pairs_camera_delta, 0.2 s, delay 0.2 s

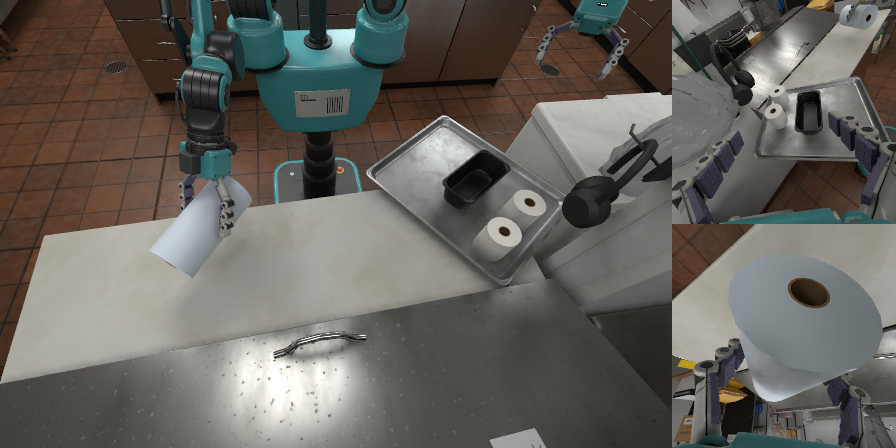R -267 -2 653, -17 88 44, 87 35 -35, 90. L 519 -345 705, -45 89 3, -83 -42 37, 116. Camera 684, 4 -51 -86

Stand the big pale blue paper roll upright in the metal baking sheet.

R: position x=+96 y=-43 z=+9 rotation rx=+2.3 ry=+20.0 rz=-4.7 grip=-2
